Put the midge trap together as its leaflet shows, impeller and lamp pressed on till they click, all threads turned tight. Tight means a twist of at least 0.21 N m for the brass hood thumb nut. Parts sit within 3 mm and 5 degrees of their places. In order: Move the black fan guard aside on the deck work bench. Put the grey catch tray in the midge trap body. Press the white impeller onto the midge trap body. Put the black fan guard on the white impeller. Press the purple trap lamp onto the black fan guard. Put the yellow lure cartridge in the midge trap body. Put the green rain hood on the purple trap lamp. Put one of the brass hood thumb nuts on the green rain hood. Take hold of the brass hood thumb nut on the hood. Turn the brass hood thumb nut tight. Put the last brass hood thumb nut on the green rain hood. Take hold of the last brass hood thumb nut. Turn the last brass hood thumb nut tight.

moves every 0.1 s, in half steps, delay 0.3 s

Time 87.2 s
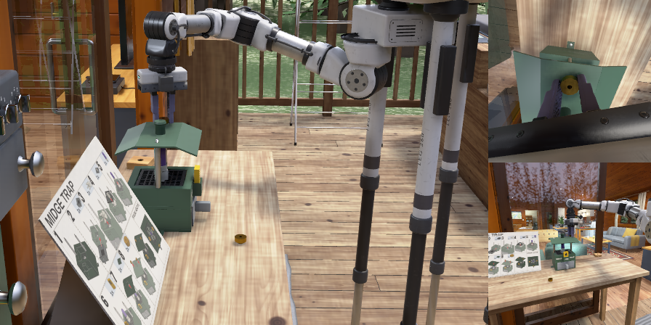C519 R453619654500600500599500514025e501569730

R498500501500620500500e500502500
R498500501500620500500
R498500499500620500500e502494499
R498500501500620500500e496508501
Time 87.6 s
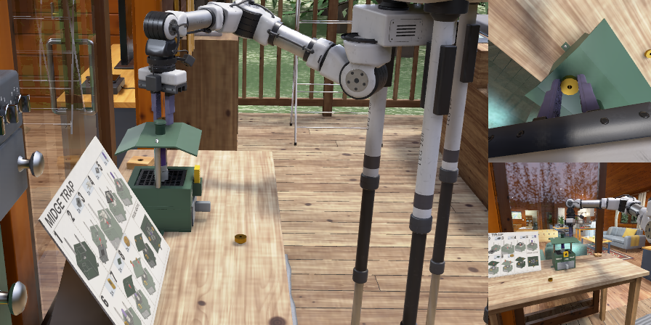C519 R453619654501600500565500424025e502566729

R498500501500618500500
R498500501500618500500e498506501
R498500501500620500500e498504501
R498500501500620500500e502494499
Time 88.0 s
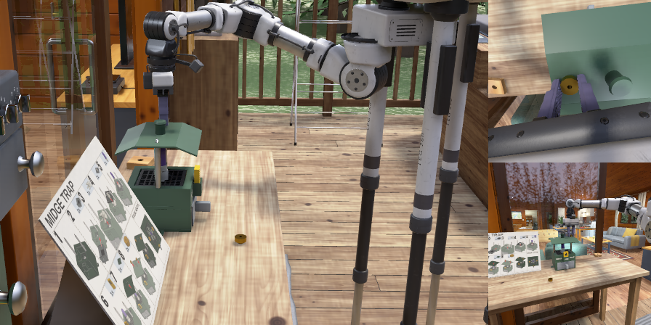C519 R453619653501600500492500400025e502565729

R498500501500620500500e498506501
R498500501500618500500
R498500501500610500500
R499500502500570500500
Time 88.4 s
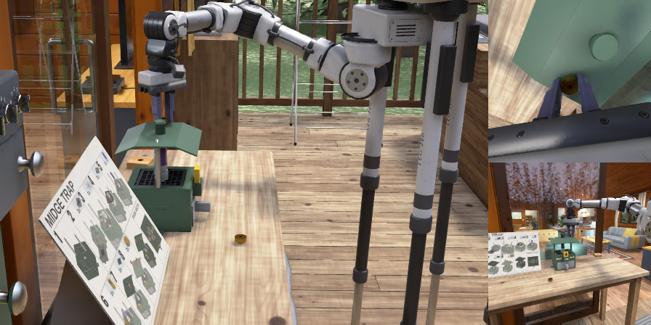C519 R453619653501600500417500445025e502566729

R499500502500526500500
hold
hold
R499500502500496500512
